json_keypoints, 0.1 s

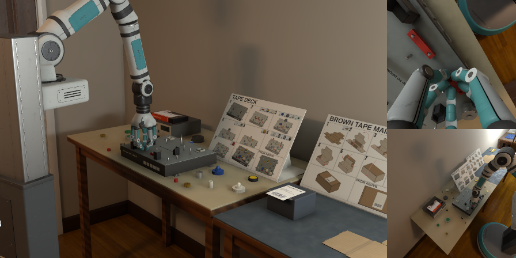R 485 -71 871, 0 0 -100, 27 96 0, 21, tips 0 -17 146, 12 -5 146, 12 16 146, -12 15 146, -12 -4 146. Base. Camera -980 -1398 1484, 78 57 -26, 59 -81 0
{"arm": {"points": [485.2, -70.5, 991.4, 479.6, -90.6, 871.4, 490.9, -50.8, 871.3], "thumb": [0.0, -17.2, 145.6], "index": [12.2, -4.5, 145.5], "middle": [12.4, 15.6, 145.8], "ring": [-11.7, 14.7, 145.6], "little": [-11.7, -4.4, 145.9]}, "base": [0.0, 0.0, 0.000]}

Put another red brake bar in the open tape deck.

{"arm": {"points": [484.7, -70.0, 985.4, 481.2, -82.9, 865.4, 488.5, -57.4, 865.4], "thumb": [0.0, -14.7, 143.7], "index": [4.9, -4.8, 141.7], "middle": [7.7, 13.8, 143.5], "ring": [-6.8, 13.4, 143.1], "little": [-5.6, -4.6, 142.6]}}
